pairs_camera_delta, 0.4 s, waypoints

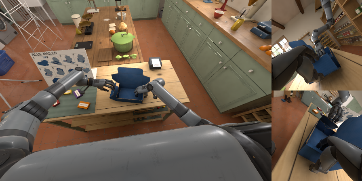R 45 48 785, -1 52 86, -98 -18 9, 52, tips 17 13 124, 27 81 125, 6 81 125, -16 81 121. L -208 -10 733, 56 42 72, -83 30 47, 47, tips 16 -15 124, 26 -79 125, 6 -79 125, -15 -79 121. Head -8 59. Camera 1494, 0 -52 -85

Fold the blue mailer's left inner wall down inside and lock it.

R: position x=+1 y=+6 z=+9 rotation rx=-0.7 ry=+1.4 rz=-0.5 grip=+6 thumb thumb_x=+0 thumb_y=+0 thumb_z=+0 index index_x=+1 index_y=+8 index_z=+0 middle middle_x=+0 middle_y=+4 middle_z=+1 ring ring_x=+0 ring_y=+1 ring_z=+0 | L: position x=-2 y=+0 z=+4 rotation rx=-0.2 ry=-0.1 rz=+0.0 thumb thumb_x=+0 thumb_y=+0 thumb_z=+0 index index_x=+0 index_y=+1 index_z=-1 middle middle_x=+0 middle_y=+0 middle_z=+1 ring ring_x=+0 ring_y=+0 ring_z=+0
